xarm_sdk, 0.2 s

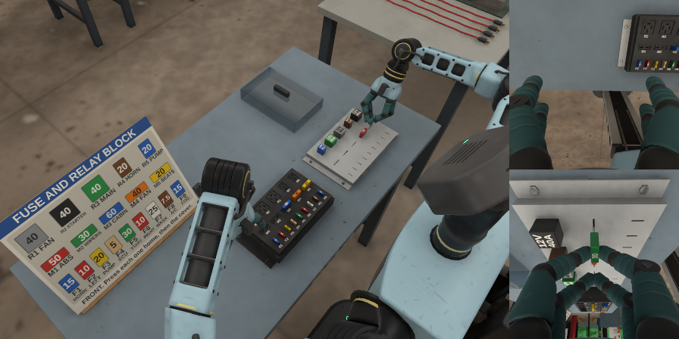R 403 -433 75, 1 46 -89, -100 1 -1, 2, tips 18 -8 130, 19 10 131, -19 4 130, -19 -5 130. L 379 201 254, 0 0 -100, 0 -100 0, 112, tips 19 66 131, 19 -66 131, -19 -66 131, -19 66 131. Base. Camera 96 441 1026, 39 -42 -82, -75 -66 -2
right.set_servo_cartesian([402.6, -433.0, 75.1, -179.7, 27.4, -90.3])
right.set_gripper_position(18)
right.move_thumb(18.2, -8.4, 130.3)
right.move_index(18.6, 10.2, 130.8)
right.move_middle(-18.6, 4.3, 130.1)
right.move_ring(-18.6, -5.4, 129.9)
left.set_servo_cartesian([379.0, 201.0, 254.1, -179.9, 0.1, 0.0])
left.set_gripper_position(850)
left.move_thumb(18.6, 66.1, 131.0)
left.move_index(18.6, -66.0, 131.1)
left.move_middle(-18.6, -66.0, 131.1)
left.move_ring(-18.6, 66.1, 131.0)
base.move(0.0, 0.0, 0.0)

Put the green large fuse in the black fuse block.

right.set_servo_cartesian([403.3, -407.8, 120.2, -179.7, 27.4, -90.3])
right.set_gripper_position(0)
right.move_thumb(18.2, 15.6, 116.3)
right.move_index(18.6, -25.8, 106.0)
right.move_middle(-18.6, -28.0, 104.2)
right.move_ring(-18.6, 27.2, 105.0)
base.move(0.0, 0.1, 0.0)
